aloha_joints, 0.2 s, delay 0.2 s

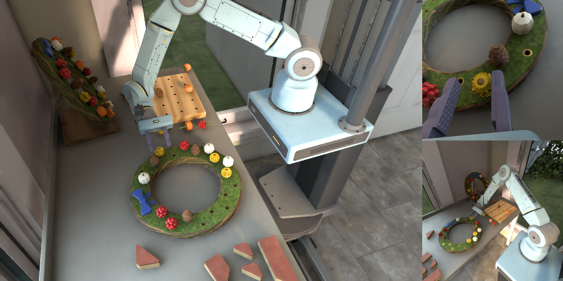R joints 23 57 19 99 38 69 14, 582 78 63, -1 89 -45, 100 2 1, 40. Torso joints 512. Base. Camera 644 758 724, -25 -68 -69, -94 34 0
[0.405, 0.996, 0.332, 1.724, 0.655, 1.212, 0.243, 0.55, 0.512, 0.000, 0.000, 0.000]

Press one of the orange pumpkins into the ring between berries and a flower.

[0.457, 0.838, 0.257, 1.786, 0.370, 1.274, 0.195, 0.55, 0.512, 0.000, 0.000, 0.000]
